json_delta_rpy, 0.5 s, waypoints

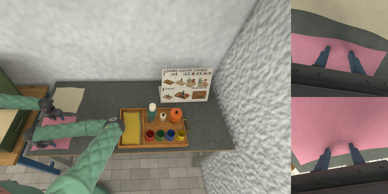R 401 237 835, 0 0 -100, 26 -97 0, 49. L 604 291 835, 0 0 -100, 25 -97 0, 49. Base. Camera 233 -463 1902, 57 10 -82, 22 -98 3

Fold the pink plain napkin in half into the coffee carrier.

{"right": {"position": {"x": -0.2, "y": -0.6, "z": -5.4}}, "left": {"position": {"x": 0.0, "y": 0.0, "z": -4.7}}, "base": {"forward": 0.0, "left": 0.1, "turn_left": 0.0}}
